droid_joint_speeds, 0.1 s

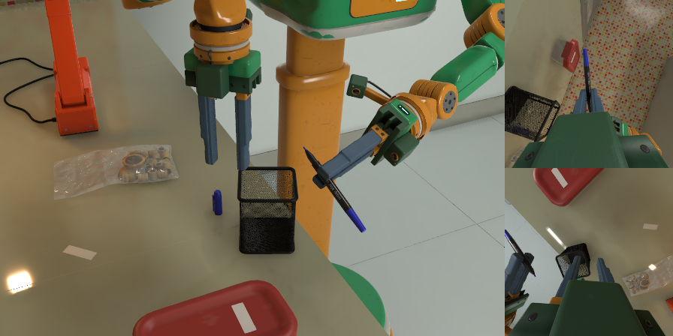R joints 78 81 -62 98 89 -104 61, 330 -364 154, 5 0 -100, -70 -72 -3, 32. L joints 56 -8 -84 61 -137 -2 -53, 413 -268 152, 34 -94 -8, 43 7 90, 9. Torso joints 769. Camera 917 -588 563, -76 33 -56, 40 91 0

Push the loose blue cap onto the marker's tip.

[-0.38, 0.95, -0.20, 0.74, 0.28, 0.66, 1.47, 0.60, 0.40, -0.03, -0.49, -0.17, 0.59, -0.22, 0.69, 1.00, 0.000]
